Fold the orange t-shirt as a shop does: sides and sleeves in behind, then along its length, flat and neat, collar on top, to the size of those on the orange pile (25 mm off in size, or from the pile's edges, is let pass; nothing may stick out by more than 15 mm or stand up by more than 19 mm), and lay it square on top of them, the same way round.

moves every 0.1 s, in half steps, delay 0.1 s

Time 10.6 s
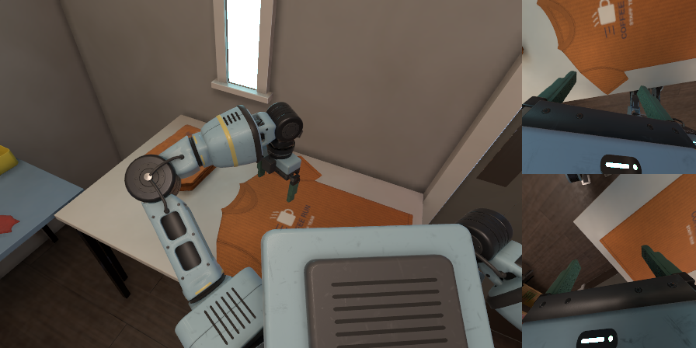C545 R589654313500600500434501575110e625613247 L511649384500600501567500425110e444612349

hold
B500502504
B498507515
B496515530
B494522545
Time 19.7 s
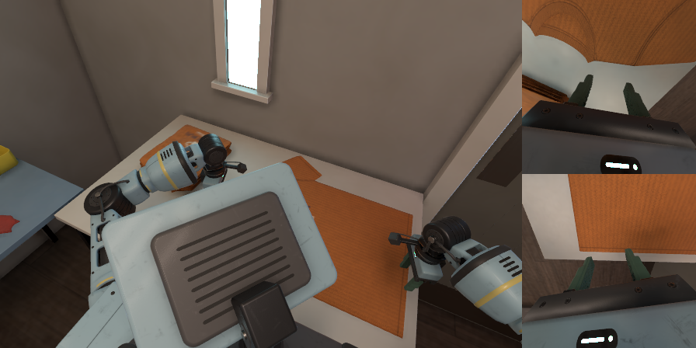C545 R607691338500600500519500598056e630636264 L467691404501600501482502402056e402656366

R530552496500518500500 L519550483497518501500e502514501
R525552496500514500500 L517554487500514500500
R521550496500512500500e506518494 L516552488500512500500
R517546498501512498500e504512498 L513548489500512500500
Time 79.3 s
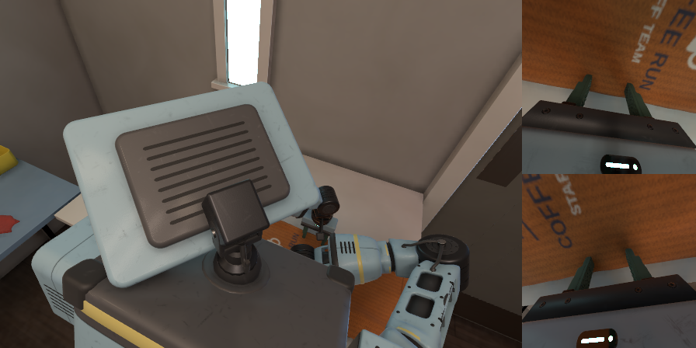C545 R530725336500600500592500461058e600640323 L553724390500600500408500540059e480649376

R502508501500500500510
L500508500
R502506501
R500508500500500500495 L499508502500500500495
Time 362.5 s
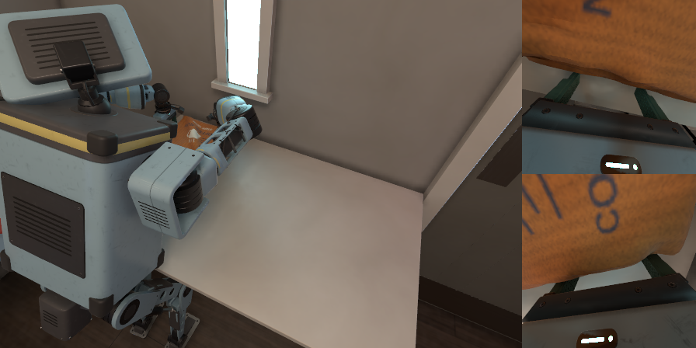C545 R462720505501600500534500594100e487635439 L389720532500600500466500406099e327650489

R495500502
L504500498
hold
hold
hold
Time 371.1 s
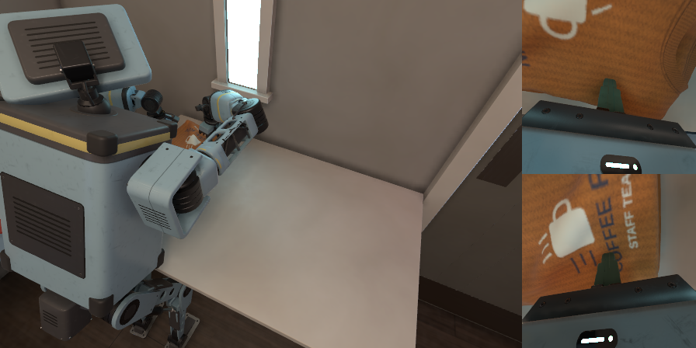C545 R444709502484598508546500589000e492628436 L398708494509600496454500411000e316649488

R504502505 L494502503
R503502506 L495502504
R503504506 L496502502
L496502502
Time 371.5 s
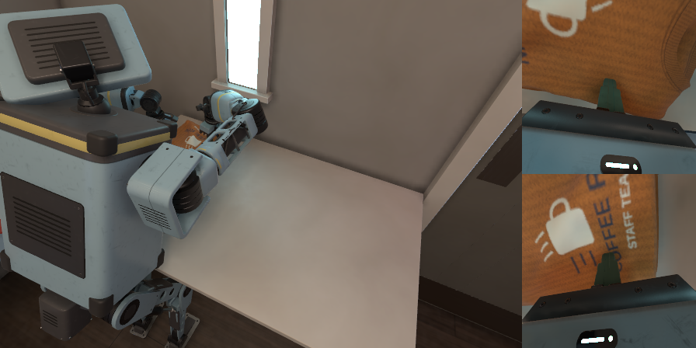C545 R445709503484598508546500589000e491628436 L396708495509600496454500411000e315649487

R502502504 L496502502
hold
L499502502
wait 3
R501496503 L499496502
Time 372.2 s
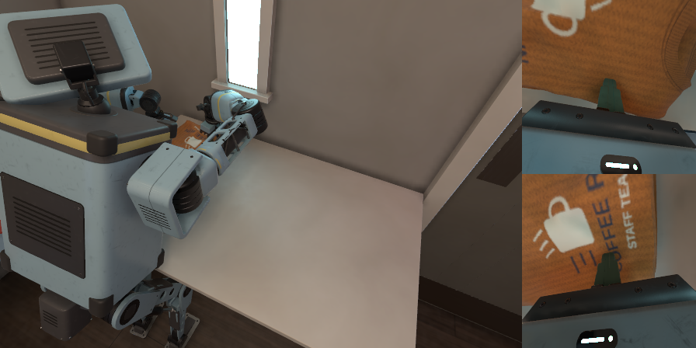C545 R445709503484598508546501589000e491629436 L396708495509600496454500411000e315649487

R501488503 L500488500
R500480500 L500482500
R498476499500500500510 L500478500500500500510
R500472500500500500507 L500472500500500500506
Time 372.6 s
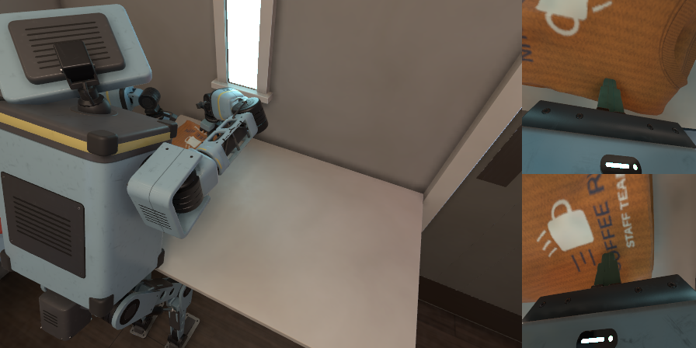C545 R445706503484598508546500589000e491627436 L396706495509600496454500411000e314648487

R500468500501500503512 L500468500498500499512
R498464499502500504500 L500466500
R497460498504500505514 L499464502498500499513
R495456497503500506500 L499458502499500497500
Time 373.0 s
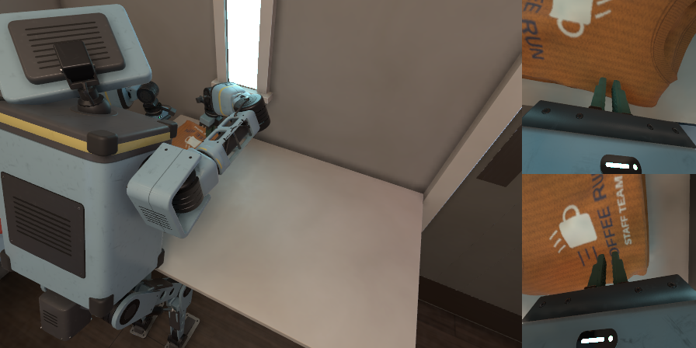C545 R445699503482598509546500589019e493624435 L396698495509599495454500411019e314646488

R494454494503500506510 L498456503498500496511
R492452493503500506500 L495456504498500496500
R491452492503500506510 L495456504499500497510
R490452490502500508500 L495454504499500497500
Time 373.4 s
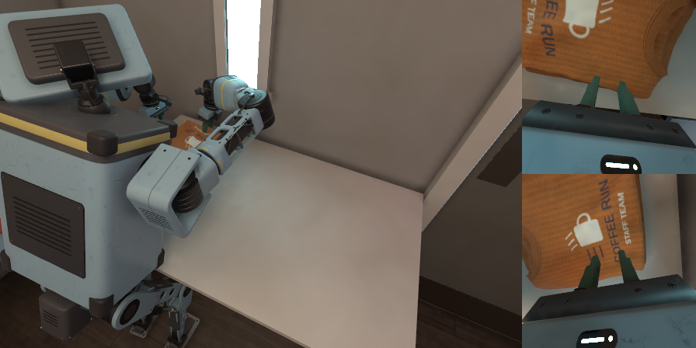C545 R444689502478597512546500589040e496619432 L395689496512599494455500411040e313642488

R491452488502498508511 L493454505497500498511e491474500
R489454487503500506500 L492454507498500496500
R486452485505500507510 L491456508499500497510
R487454483503500506500 L489456507499500497500
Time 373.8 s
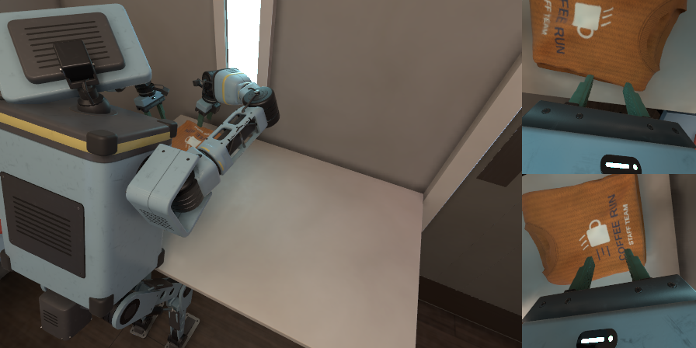C545 R441678499472595514546500589061e500614429 L393679497515599493454500411061e311637488

R487454483503500506510e511474485 L491456508498500496511
R483454481503500506500e512476484 L490456510
R482456478503500506511e512478484 L487456511497500498510e496488500
R482456476503498506500e510478483 L486454513498500496500e492480498
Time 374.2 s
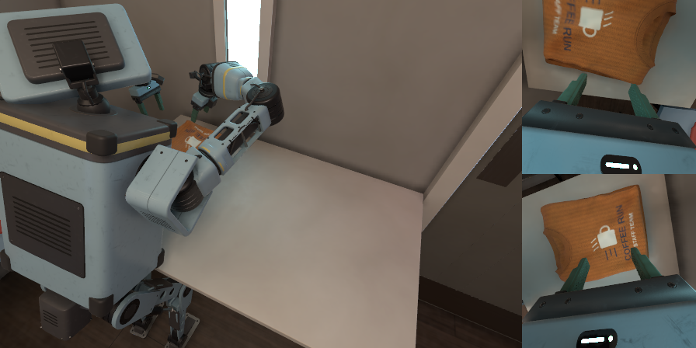C545 R438668495468593517546500589082e503610426 L391669499517598491454500411082e309633487

R482458476502498508508e512484484 L484458512499500497509
R481454477503500506500e510480483 L486458513499500497500
R481464477503500506507e508484486 L487466511497500498507
R484468479503500506500 L487466511499500497500
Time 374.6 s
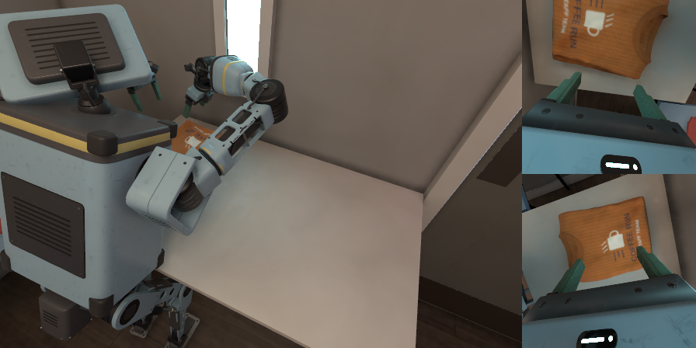C545 R434659490463591519545500589100e505605422 L388660502519598490454499411101e307630487

R486470480502500505506 L488470509499500497505
R485476482501500503500 L489476507
R487478483502500504503 L491478508498500499503
R491482488 L492482507
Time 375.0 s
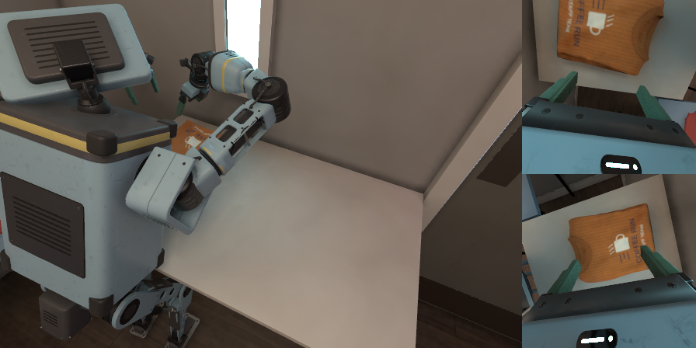C545 R430653486460589521546500589110e506602419 L385653504521597489454499411110e305627486

R494486490501500503500 L494486506
R494492494 L496492502
hold
L500500500501500498500
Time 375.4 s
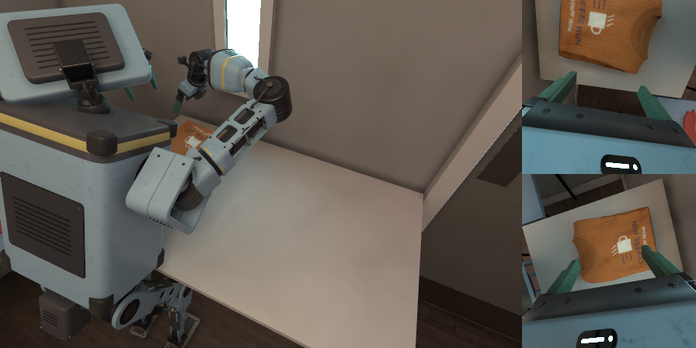C545 R429650484459588522546500589110e507601418 L384651504521597488454499411109e305626486

hold
L500500500500500500500
L500502500500500500497
L505506503
L509512505501500503500
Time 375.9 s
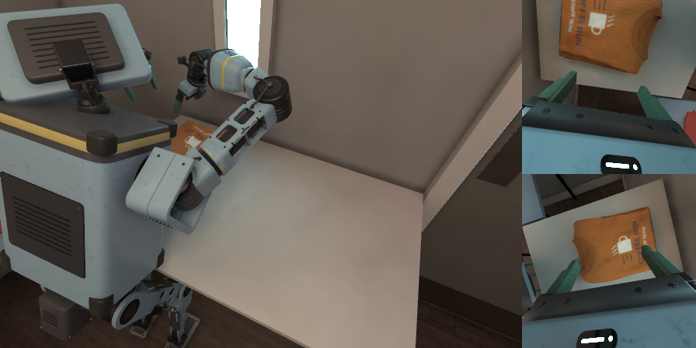C545 R429650484459588522546500589110e507601418 L384651504522597489454500411109e305626486

L511518504501500503494
L513522505501500503486
L517526507
L521530507502500501490
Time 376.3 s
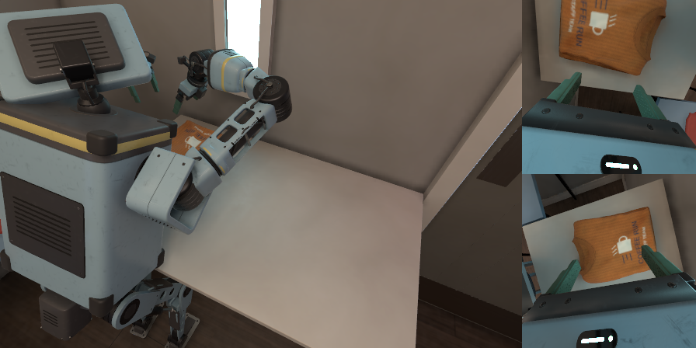C545 R429650484459588522546500589110e507601418 L386654505520597489454499411092e307627487

L523534508502500501500
L522538510502500504489
L523542508
L525544509502500504489
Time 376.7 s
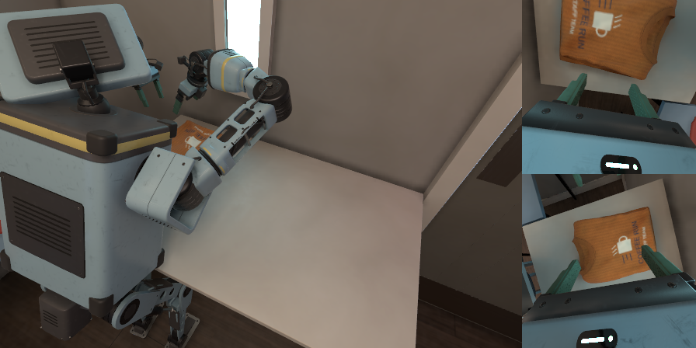C545 R429650484459588522546500589110e507601418 L391662507518598490454500411071e311630488

L526546510502500504500
L525546509502500504489e522510506
L524546511502500504500
L522544510502500504488
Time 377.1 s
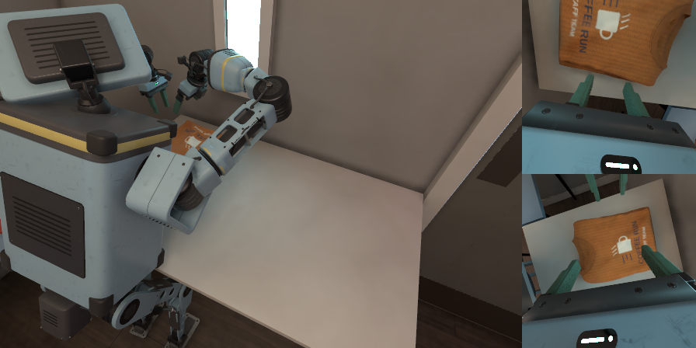C545 R429650484459588522546500589110e507601418 L396672510515598491454499411049e317634490

L522546510
L522548510502500504489
L521548512
L519546511502500504489
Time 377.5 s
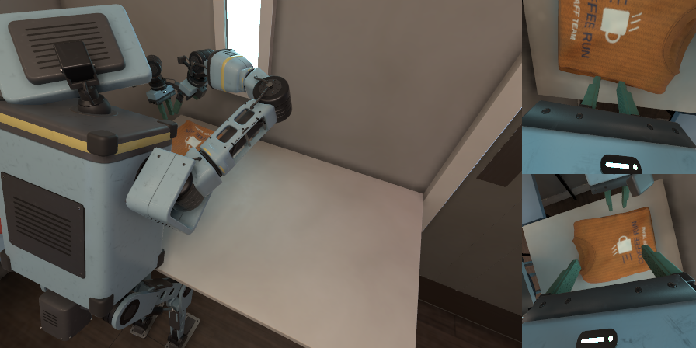C545 R429650484459588522546500589110e507601418 L401682512512599493454499411026e322638491

L518548508502500504500
L520546509503500502494
L518544508502500501500
L516542509501500503500
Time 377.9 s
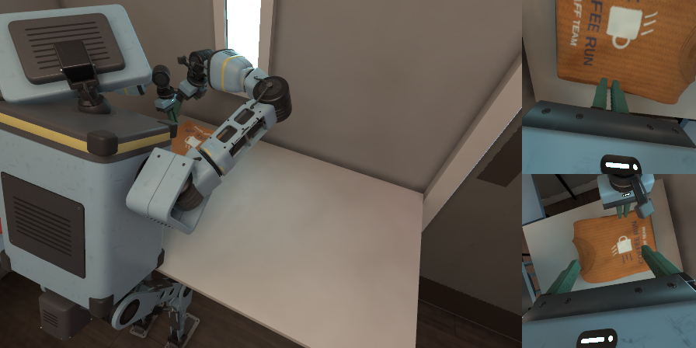C545 R429650484459588522546500589110e507601418 L406692514510599494454500411008e328642491

L516540509e519510499
L512536507502500501492
L510530506
L509526505
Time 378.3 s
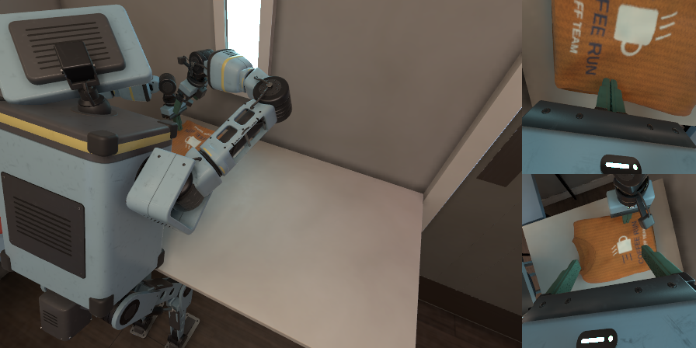C545 R429650484459588521546500589110e507601418 L409701516508600495454499411000e332645491

L507522504
L505518503
hold
hold
